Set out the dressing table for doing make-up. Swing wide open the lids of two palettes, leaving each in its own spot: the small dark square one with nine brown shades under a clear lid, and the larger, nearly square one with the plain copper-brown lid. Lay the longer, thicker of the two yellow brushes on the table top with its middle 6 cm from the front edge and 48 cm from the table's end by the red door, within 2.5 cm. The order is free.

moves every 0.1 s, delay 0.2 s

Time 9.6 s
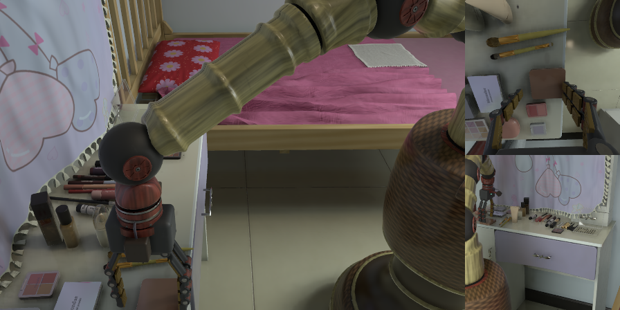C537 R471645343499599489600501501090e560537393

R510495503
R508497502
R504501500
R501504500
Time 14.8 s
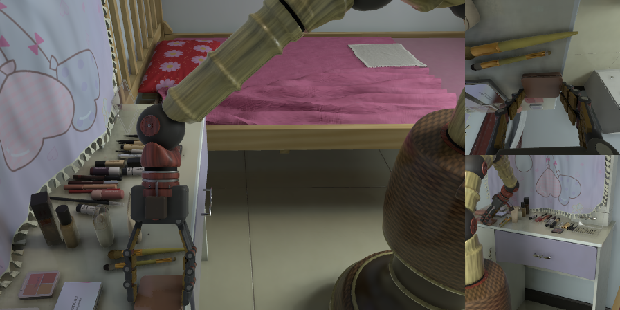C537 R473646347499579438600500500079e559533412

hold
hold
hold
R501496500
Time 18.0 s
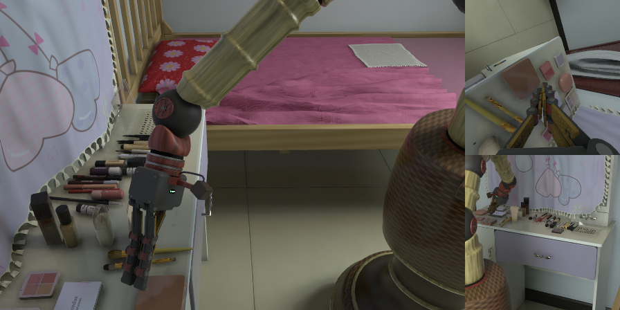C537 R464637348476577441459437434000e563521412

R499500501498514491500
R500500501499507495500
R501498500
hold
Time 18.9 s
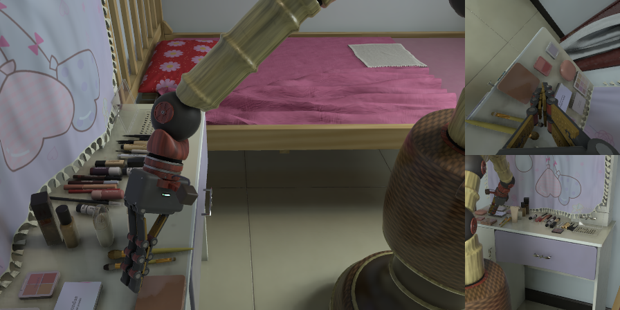C537 R463639348475579444432445452000e562521411

R502506500
R502504500
R501504500
R501507500500501500500
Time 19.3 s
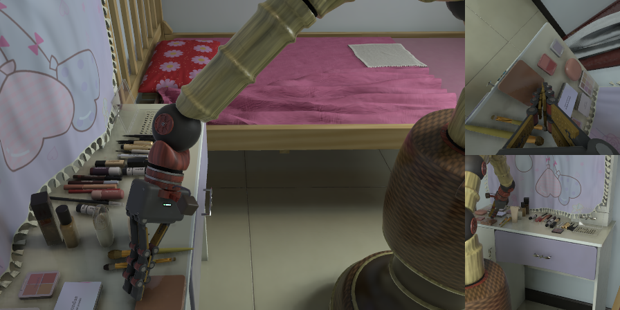C537 R463645348475579444432445452000e561524410

R502509500
R502511500
R502512500
R503513500
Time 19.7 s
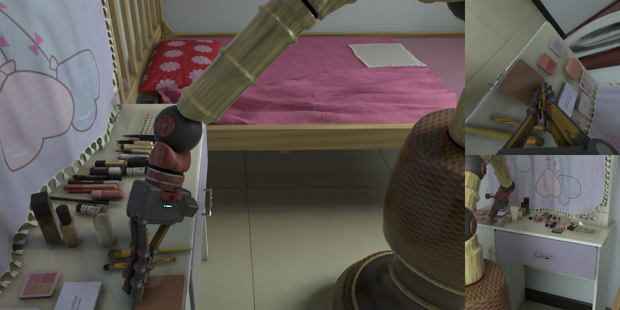C537 R463645348474579444432444452000e561525410

R505514500
R504515500
hold
R504514500
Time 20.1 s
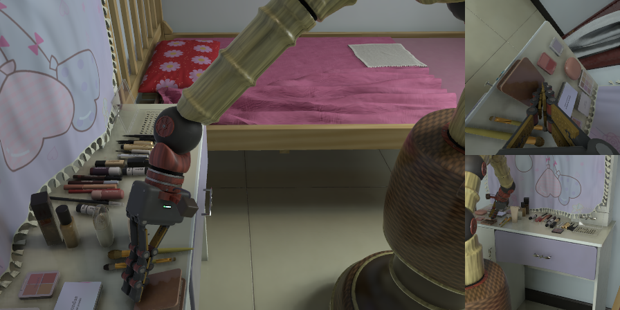C537 R462645348474578444432443453000e560526410

R504510500
R504505500
R504499500
R504492500
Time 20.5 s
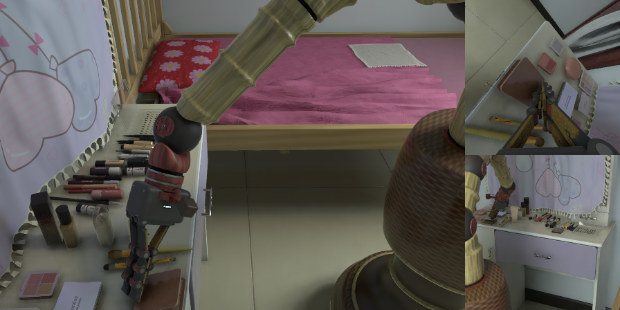C537 R462645348474578444432444453000e560526410

R505482500
R503475501
R502481501
hold
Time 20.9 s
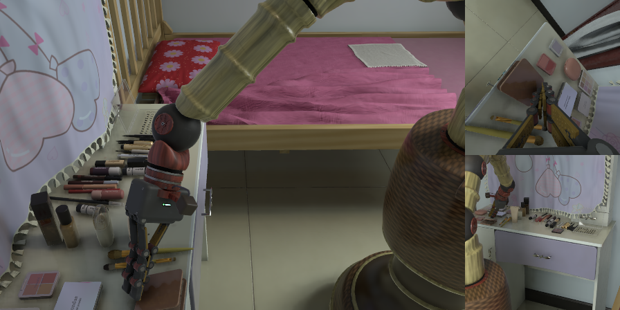C537 R463643348475579444432445452000e562523411

hold
hold
R504495500504497502540
R507493500508494504540
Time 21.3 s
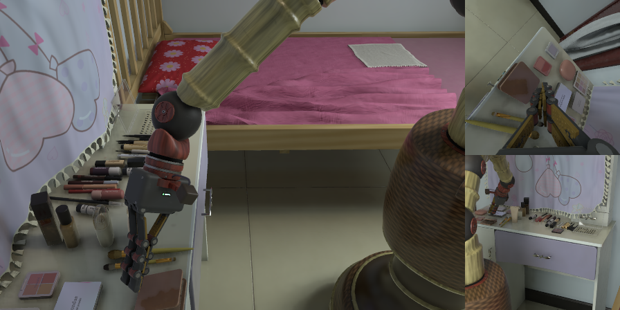C537 R463639348475579445432445452000e563521411

R510490499513490506540
R513489499517487508540
R513489499519485509540
R514493499520485509540
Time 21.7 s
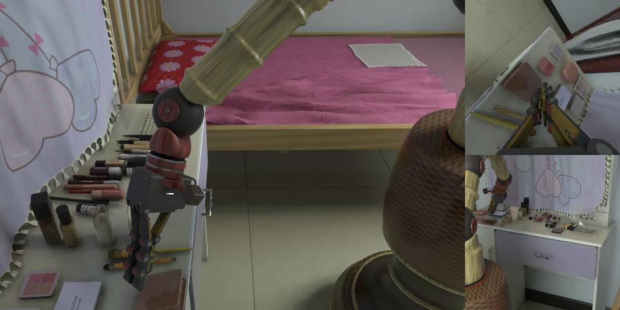C537 R465637348475584451439447440000e565518409

R512497499520485510540
R513501499520485510540
R513501499520485510540
R513501499520485509540
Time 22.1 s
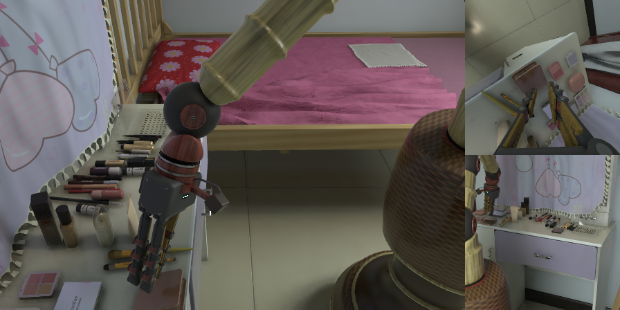C537 R470634348471591470463461416031e572512403

R512501499520486509540
R512502500519486509534
R510501499515489508500
R507499499511492505500
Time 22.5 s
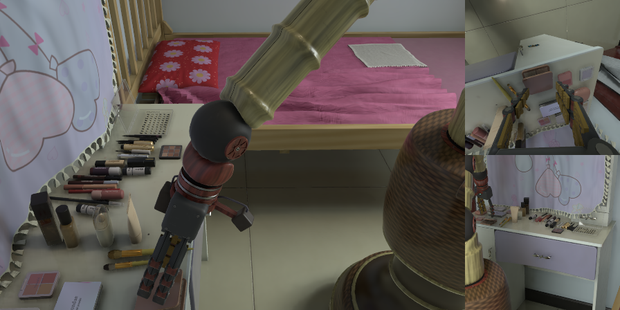C537 R475636347463592490487484402067e577510396

R504499500506496503500
hold
hold
hold
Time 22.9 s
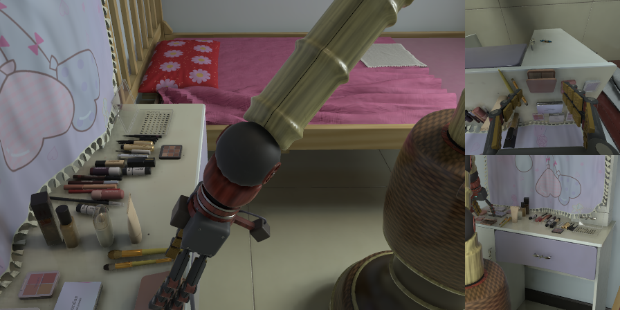C537 R478636347456590500501500400092e580510392

R502501500
R502504500
R502508500
R501509500
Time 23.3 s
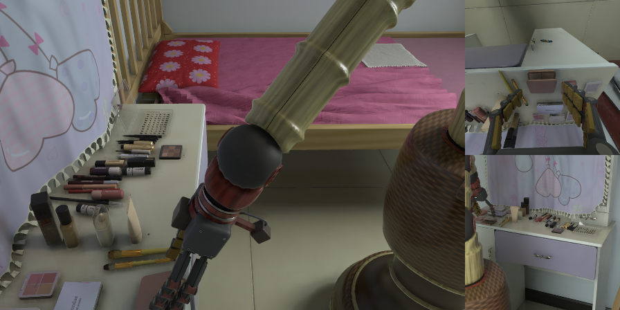C537 R478637347455590500501500400092e580510392

R501508500
R501504500500500500500
R501501500
hold
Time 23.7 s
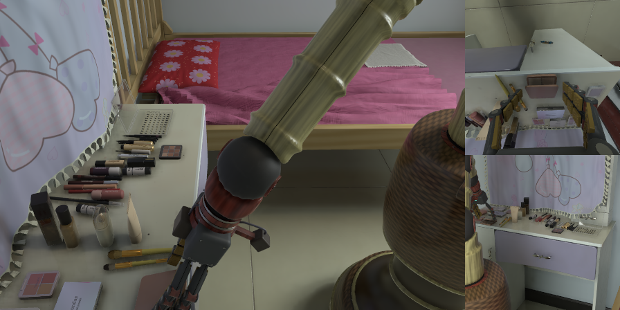C537 R478642347456590500501500400092e579512391

hold
hold
R501498500500500500470
hold
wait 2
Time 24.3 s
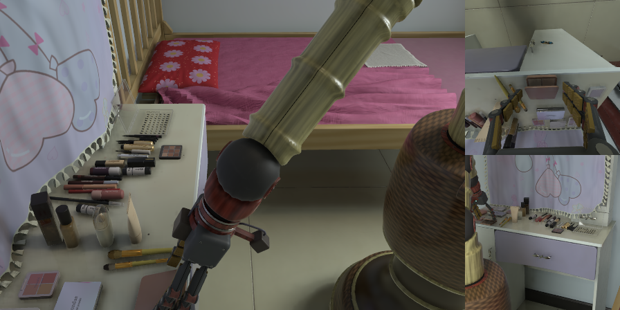C537 R478642347456590500501500400092e579513391

hold
hold
hold
hold
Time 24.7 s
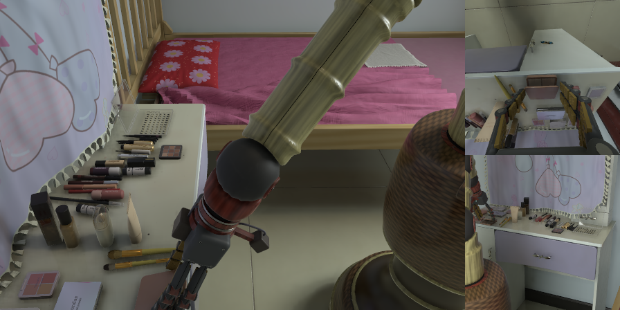C537 R478642347456590500501500400075e578513391

hold
hold
R500496501500500496500
R497492502500500489500
